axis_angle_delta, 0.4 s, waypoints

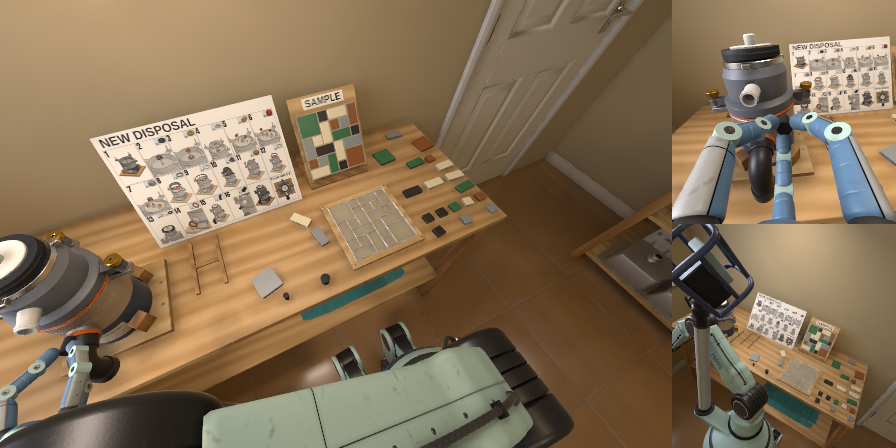R 261 533 199, 99 -6 -9, -10 -83 -56, 14, tips 0 -15 146, 14 8 147, -13 7 147. Base. Camera 42 180 637, 50 -23 -83, -42 -91 0

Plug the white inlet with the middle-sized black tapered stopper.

position: 0.9 4.1 1.3; rotation: -0.60 -0.62 0.51 7.6; gripper: 0.0; thumb: 0.0 0.5 -0.2; index: -0.6 -0.4 -0.3; middle: 0.7 -0.4 -0.4
base: 0.0 0.0 0.0
